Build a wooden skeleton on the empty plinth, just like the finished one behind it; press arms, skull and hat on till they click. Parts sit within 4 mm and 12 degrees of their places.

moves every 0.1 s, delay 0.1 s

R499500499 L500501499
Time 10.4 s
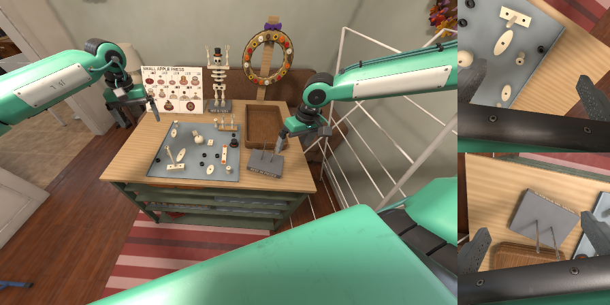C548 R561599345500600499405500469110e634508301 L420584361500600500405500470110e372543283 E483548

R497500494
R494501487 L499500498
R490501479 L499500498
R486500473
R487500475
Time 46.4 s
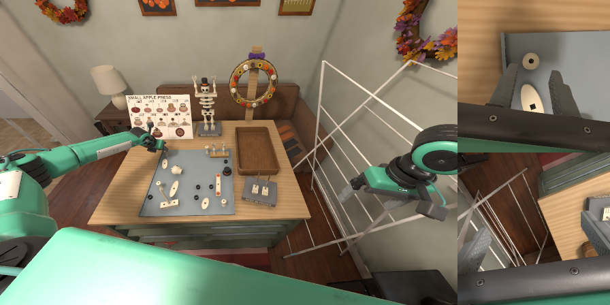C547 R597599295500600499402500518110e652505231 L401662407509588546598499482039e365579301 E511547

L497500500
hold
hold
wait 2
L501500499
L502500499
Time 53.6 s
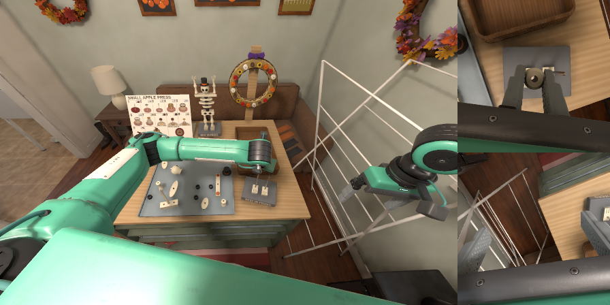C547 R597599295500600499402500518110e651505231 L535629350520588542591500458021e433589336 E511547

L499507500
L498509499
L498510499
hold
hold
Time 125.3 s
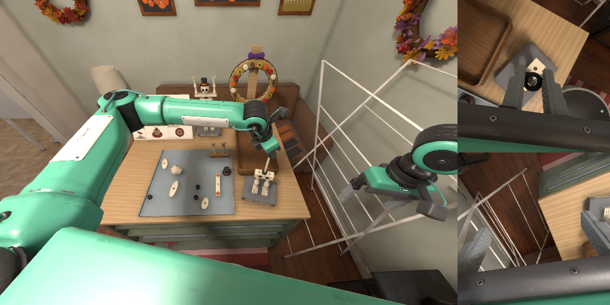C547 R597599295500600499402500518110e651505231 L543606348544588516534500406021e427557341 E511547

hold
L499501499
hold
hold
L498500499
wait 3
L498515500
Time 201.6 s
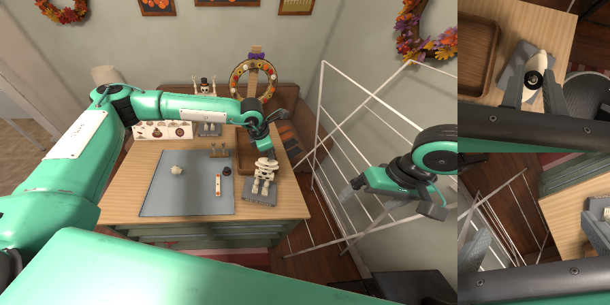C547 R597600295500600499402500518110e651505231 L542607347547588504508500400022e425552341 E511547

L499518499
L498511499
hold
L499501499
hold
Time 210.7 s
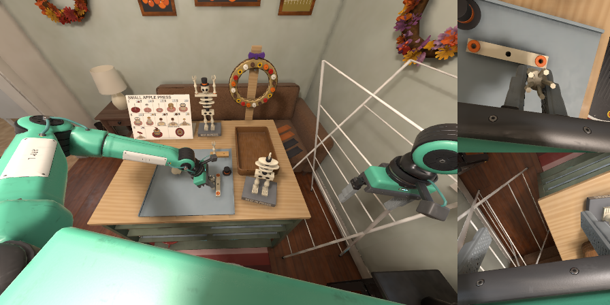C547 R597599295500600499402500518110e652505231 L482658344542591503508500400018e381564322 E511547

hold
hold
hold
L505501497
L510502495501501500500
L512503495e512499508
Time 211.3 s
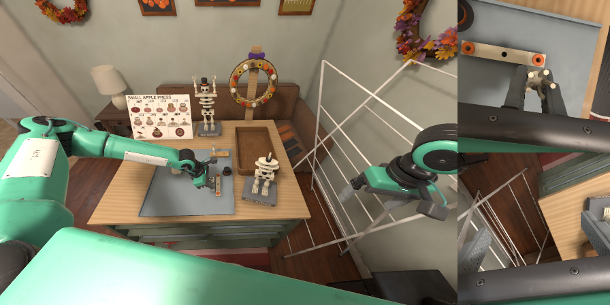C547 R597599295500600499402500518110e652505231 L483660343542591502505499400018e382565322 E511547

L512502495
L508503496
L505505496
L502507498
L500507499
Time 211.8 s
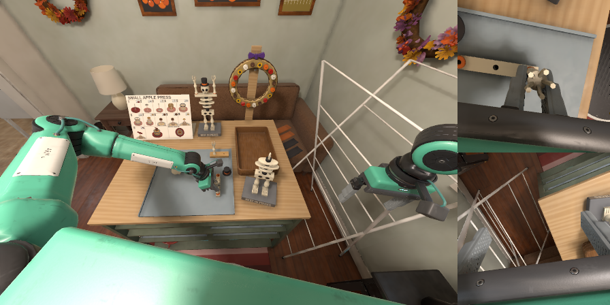C547 R597599295500600499402500518110e651505231 L488661341542591502504500400018e387567325 E511547

L499508499
L499507499
hold
hold
L500501499
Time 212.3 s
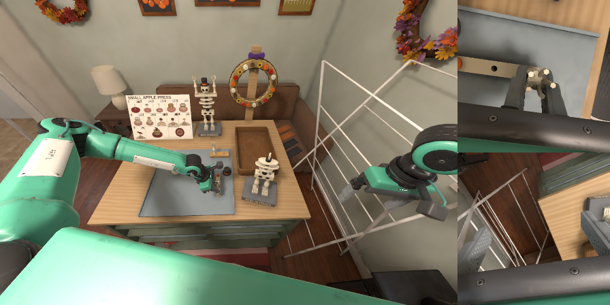C547 R597599295500600499402500518110e652505231 L488664341542591502504500400018e387568325 E511547

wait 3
L500503499
L500506499
L499507499
L499509499
L499511499
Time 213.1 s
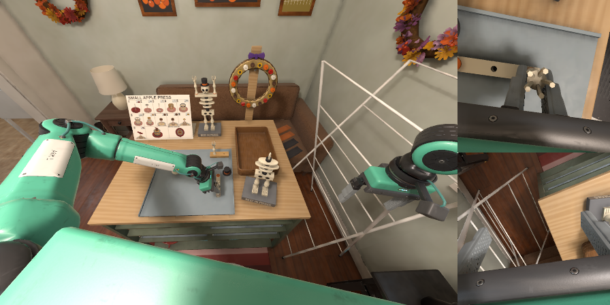C547 R597599295500600500402500518110e652505232 L488665342543590502504500400018e388569326 E511547

L499513499
hold
L499510499
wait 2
L499506499
L499502499
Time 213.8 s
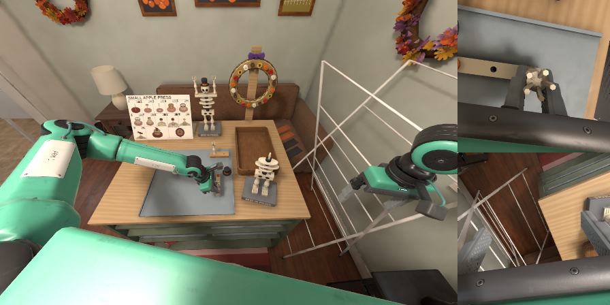C547 R597599295500600499402500518110e652505232 L489666342543590502504501400018e388570326 E511547

L499499499
L500497499
L500497498
hold
hold
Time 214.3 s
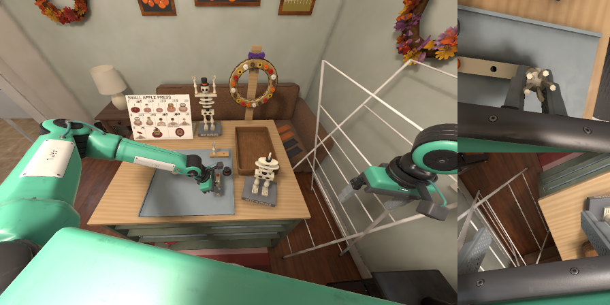C547 R597599295500600499402500518110e652505231 L488665341542591502504500400018e387569325 E511547

hold
L500503500
L500505500
hold
L499502499500500500520
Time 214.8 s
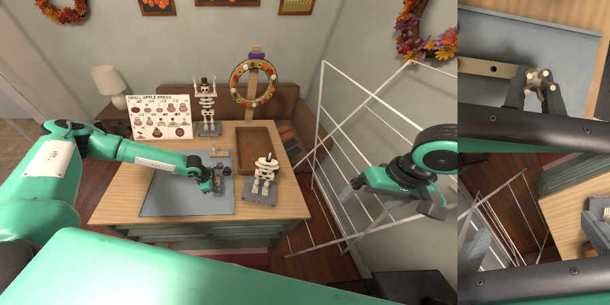C547 R597599295500600499402500518110e652505231 L489666341542591502504500400018e388570325 E511547

hold
hold
hold
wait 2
L494489499e494488498
L489476499e486480494
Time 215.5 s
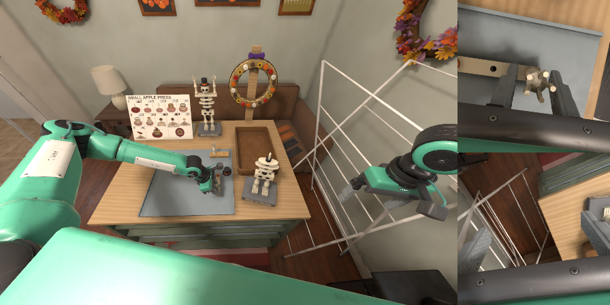C547 R597599295500600499402500518110e652505231 L488666341542591502504500400038e388570325 E511547

L485465498500499500500e480477489
L485461498500497500500e479476487
L488456500500492500500e481475487
L493454502500487500500
L496463511500483500500
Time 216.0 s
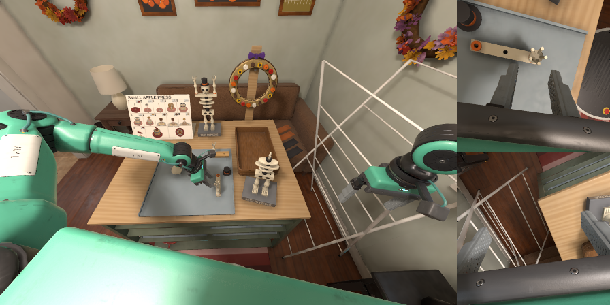C547 R597599295500600499402500518110e652505231 L481644341542591506513500401038e378558319 E511547

L497477522500482500500
L497489532500482500500
L496497538500482500500e507496506
L495502542500481500500e511497509
L495505545500481500497e511499510
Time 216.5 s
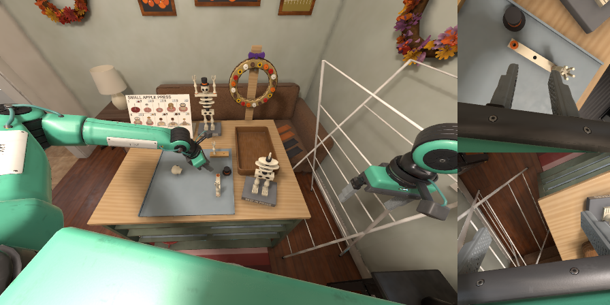C547 R597599295500600499402500518110e652505231 L479635357537591519545500411038e376554318 E511547

L494508546501481500500e514501512
L494509547501482500500
L494509549501482500500
L494510549501481500500
L494510547501481500500
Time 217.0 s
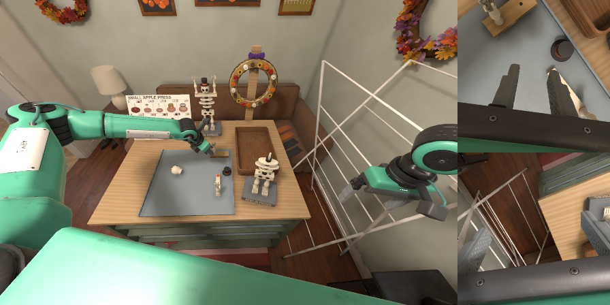C547 R597599295500600499402500518110e652505231 L476640380530591529571500429035e384556324 E511547

L494509544501483500500e523504514
L495507534501487500500
L497504523501491500500
L498502510501495500500
L499501502
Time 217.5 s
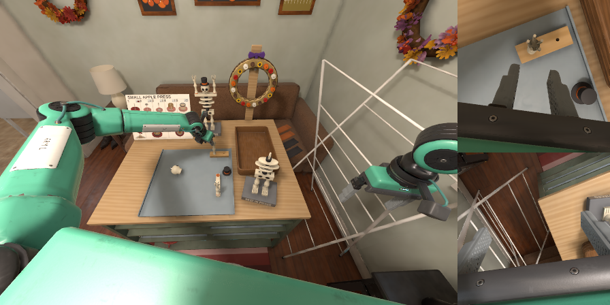C547 R597599295500600499402500518110e651505231 L473643401520591537588500452035e394559330 E511547

hold
hold
L502508503
L504517507
L506524510
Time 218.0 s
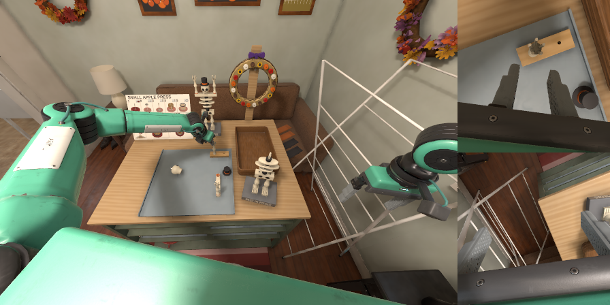C547 R597599295500600499402500518110e652505231 L473645403520591538588500453035e395560331 E511547

L507527512
L507528512
L507526511
L505523509e518511505
L503519506e513508503
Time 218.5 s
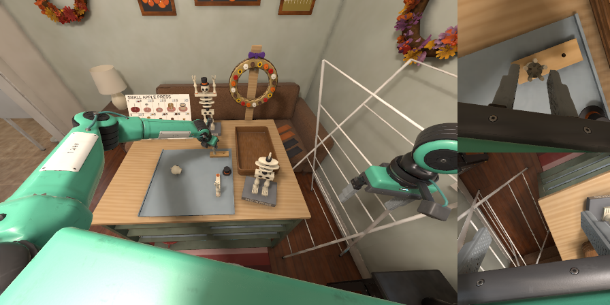C547 R597599295500600499402500518110e651505231 L477660410520591537588500453035e404569334 E511547

L501516502e509507502
L500513499
L500507499
hold
hold
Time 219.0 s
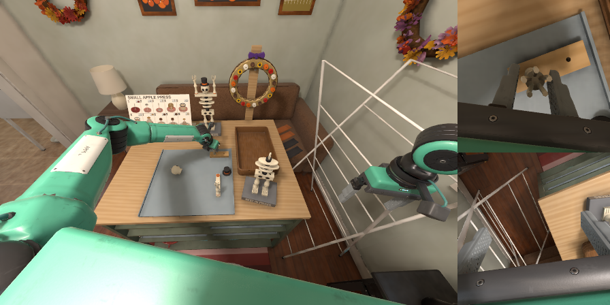C547 R597599295500600499402500518110e652505231 L478667411520591537588500453035e409573335 E511547

hold
hold
L499500499500500500474
hold
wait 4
L500498499
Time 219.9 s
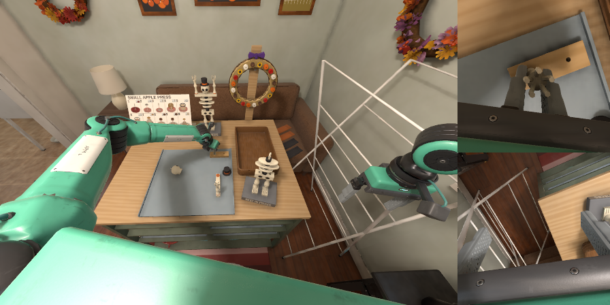C547 R597599295500600499402500518110e651505231 L478667411520591537588500453018e408573335 E511547

L499488499
L499478498500502500500
L501479493500508500500
L502486488500514500500
L502495485500517500500
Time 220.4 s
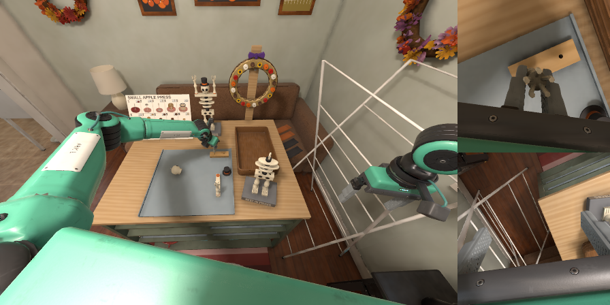C547 R597599295500600499402500518110e651505231 L478659410522591536584501446018e405569334 E511547

L502500484500518500500
L502502484500518500500
L502502484499518500500
L502502484499518500500
L502501484500518500500e494499497
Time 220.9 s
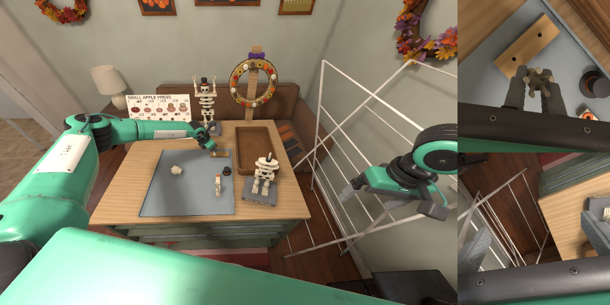C547 R597599295500600499402500518110e652505231 L480658401533591526561500421018e400569332 E511547

L502501483500518500500
L502501483500518500500
L502502484500518500500
L501502484500518500500
L501502483499518500500
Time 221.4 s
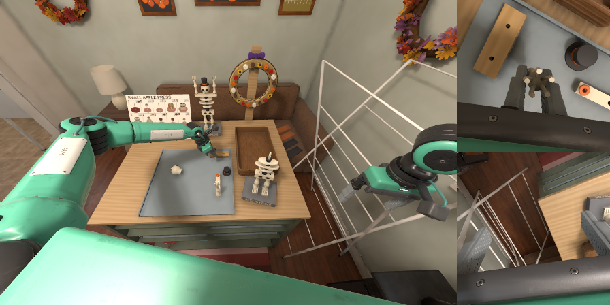C547 R597599295500600499402500518110e652505231 L481658394539591515535500406018e397571330 E511547

L502501483499518500500
L502501484500518500500
L501502483500518500500
L501502483500518500500
L500501484500518500500
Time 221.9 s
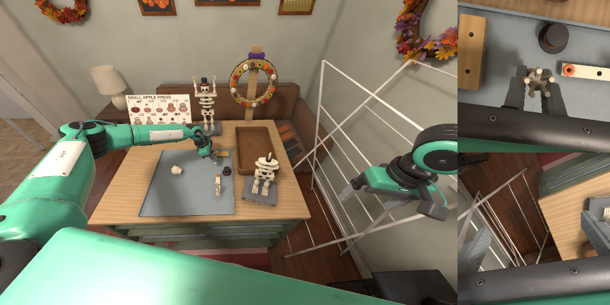C547 R597599295500600499402500518110e652505231 L482659384542591499498500400018e395574329 E511547

L500501484500518500500
L500502484500518500500
L501502483499517500500e505498503
L501501485499516500500
L500500489500513500500
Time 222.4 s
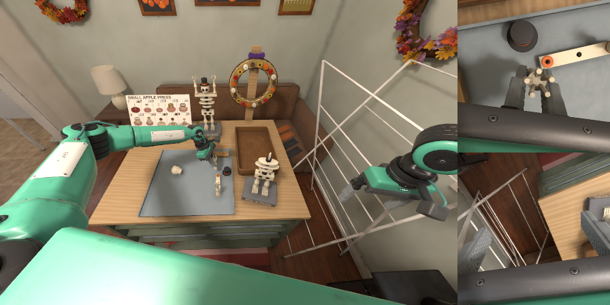C547 R597599295500600499402500518110e652505231 L483660376540591485465500406018e396575329 E511547

L500501491500509500500
L500501495500504500500
hold
hold
L505502492
